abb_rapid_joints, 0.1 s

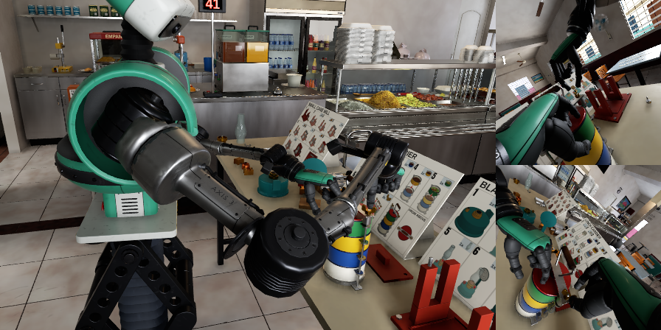R joints 52 39 -50 97 74 -59 -12, 523 -58 262, 7 17 -98, 57 80 18, 5, tips 15 32 125, 16 61 125, 6 44 75, -10 40 66, -22 39 59. L joints 21 42 -46 116 29 -29 27, 457 9 196, 31 -45 -84, -72 47 -51, 28, tips 15 -16 125, 15 -76 125, 6 -43 74, -10 -41 66, -22 -39 59. Torso joints 410. Base. Camera 84 -799 646, 17 92 -35, 98 -17 2
T_ROB_R: MoveAbsJ [52.4,39.0,-50.3,96.9,73.6,-58.8,-12.0], vmax, fine, tool0;
T_ROB_R: g_MoveTo 5.2;
T_ROB_R: Set_thumb [15.2,32.3,124.5];
T_ROB_R: Set_index [15.6,61.2,125.2];
T_ROB_R: Set_middle [6.3,43.8,74.5];
T_ROB_R: Set_ring [-9.9,40.1,66.0];
T_ROB_R: Set_little [-21.7,39.2,59.2];
T_ROB_L: MoveAbsJ [20.9,42.2,-46.2,116.2,28.7,-29.0,27.2], vmax, fine, tool0;
T_ROB_L: g_MoveTo 28.4;
T_ROB_L: Set_thumb [14.7,-16.3,124.5];
T_ROB_L: Set_index [15.1,-76.1,125.4];
T_ROB_L: Set_middle [6.3,-43.3,73.9];
T_ROB_L: Set_ring [-9.8,-40.6,65.9];
T_ROB_L: Set_little [-21.5,-39.4,59.0];
Set_torso [410.2];
Set_base [0.0,0.0,0.0];

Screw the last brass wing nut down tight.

T_ROB_R: MoveAbsJ [52.9,37.9,-52.6,102.7,54.0,-63.5,20.9], vmax, fine, tool0;
T_ROB_R: g_MoveTo 5.6;
T_ROB_R: Set_thumb [15.3,32.4,124.5];
T_ROB_R: Set_index [15.0,62.0,125.6];
T_ROB_R: Set_middle [6.3,43.7,74.6];
T_ROB_R: Set_ring [-9.9,40.1,66.6];
T_ROB_R: Set_little [-21.5,39.3,59.3];
T_ROB_L: MoveAbsJ [21.4,42.2,-47.0,115.2,29.5,-30.1,27.0], vmax, fine, tool0;
T_ROB_L: g_MoveTo 13.8;
T_ROB_L: Set_thumb [14.7,-16.2,124.5];
T_ROB_L: Set_index [17.1,-57.1,122.3];
T_ROB_L: Set_middle [6.2,-43.4,74.0];
T_ROB_L: Set_ring [-9.8,-40.6,65.5];
T_ROB_L: Set_little [-21.3,-39.4,58.4];
Set_base [-0.1,0.0,0.0];
